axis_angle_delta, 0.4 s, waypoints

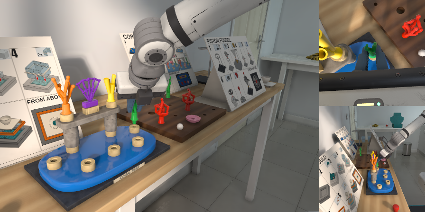R 573 94 951, 54 -30 -79, -50 -87 -1, 14. Base. Camera 164 491 1161, 60 -73 -34, -77 -64 4

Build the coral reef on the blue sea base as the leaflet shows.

position: 0.0 0.0 -1.0; rotation: -0.46 0.16 0.87 0.1; gripper: 0.0
base: 0.0 0.0 0.0
